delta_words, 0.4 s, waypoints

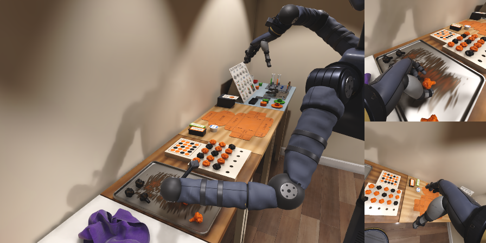R 330 197 1118, 0 100 0, -66 0 75, 96, tips 15 -12 123, 21 106 124, 4 106 125, -13 107 122, -28 104 102. L 11 620 754, 47 81 35, 60 0 -80, 30, tips 15 -16 124, 15 -78 125, 6 -44 74, -10 -40 66, -22 -39 59. Base. Camera 673, 0 40 92, 100 -1 0

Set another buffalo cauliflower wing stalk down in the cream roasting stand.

L right 1 down 25 away 1 tipaway 0 close 13t500488500i500512500m500500500r500500500l501500500 B500500500
